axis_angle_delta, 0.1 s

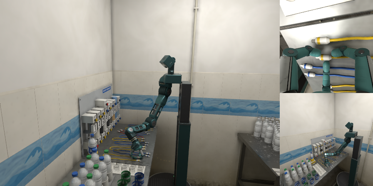R 292 395 4, -18 1 -98, 73 -67 -14, 30, tips 0 -24 137, 20 11 137, -20 12 136. Base. Camera 140 1747 849, 11 -97 -20, -99 -11 1

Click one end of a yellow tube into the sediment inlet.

position: 0.0 0.0 -0.2; rotation: 0.81 -0.55 -0.23 0.1; gripper: 3.0; thumb: 0.0 0.0 0.0; index: 0.0 0.1 0.0; middle: 0.0 0.0 0.0
base: 0.0 0.0 0.0
